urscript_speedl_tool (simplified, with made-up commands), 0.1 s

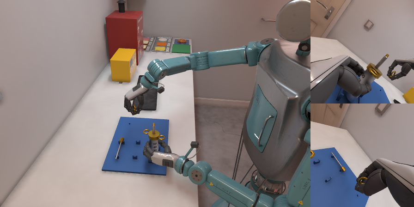R -86 591 842, 0 100 0, -99 0 -15, 6, tips 15 33 125, 21 53 126, 4 56 125. L 2 636 681, -32 12 94, 95 0 33, 29, tips 15 -23 124, 21 -67 125, 5 -67 125. Base. Camera 728, 1 54 84, 100 -1 0

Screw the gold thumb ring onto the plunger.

right: speedl(in_tool([0.150, -0.045, -0.184, -0.01, -0.02, -0.53]), a=5)
right: rq_move(255)
right: set_thumb([0.000, 0.000, 0.000])
right: set_index([0.000, 0.000, 0.000])
right: set_middle([0.000, 0.000, 0.000])
left: speedl(in_tool([0.000, 0.000, 0.000, 0.00, 0.00, 0.00]), a=5)
left: rq_move(216)
left: set_thumb([0.000, 0.000, 0.000])
left: set_index([0.000, 0.000, 0.000])
left: set_middle([0.000, 0.000, 0.000])
set_base([0.000, 0.000, 0.00])
